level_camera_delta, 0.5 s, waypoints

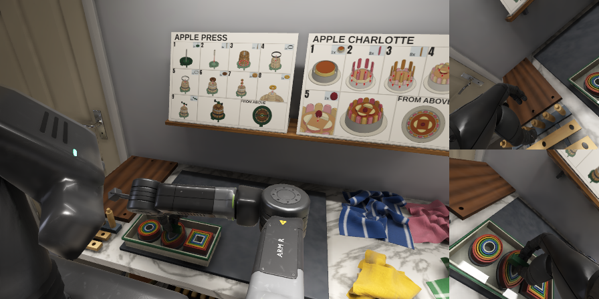R -165 570 584, 3 100 2, 27 -2 96, 8, tips 16 35 124, 23 58 125, 9 57 125, -11 43 56, -22 42 51. L -433 499 667, 0 100 0, -32 0 -95, 63, tips 15 -7 124, 24 -86 125, 6 -86 125, -10 -40 66, -21 -39 60. Base. Camera 1505, -1 48 88, 100 2 0

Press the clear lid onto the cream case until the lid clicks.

R500508499500500500492t502528488i499487495m496485492r500500500l500500500 L500500499500500500501t500500500i500500500m500500500r500500499l500500500 B500500500
